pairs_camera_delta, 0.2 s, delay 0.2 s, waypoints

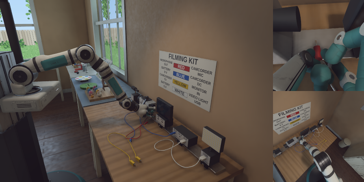R 121 179 1277, 79 39 47, -18 89 -43, 24, tips 0 23 109, 26 -8 108, 5 11 149, 16 -19 81, -14 -3 149. Base. Camera 649, -2 -94 -34

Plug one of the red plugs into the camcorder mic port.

position x=-1 y=+6 z=+2 rotation rx=+1.1 ry=+5.6 rz=-0.1 grip=-3 thumb thumb_x=+0 thumb_y=+5 thumb_z=-9 index index_x=+0 index_y=+0 index_z=+0 middle middle_x=-6 middle_y=-6 middle_z=-4 ring ring_x=-3 ring_y=+1 ring_z=+12 little little_x=+8 little_y=+5 little_z=-4 | base forward=+0 left=+0 turn_left=+0.0
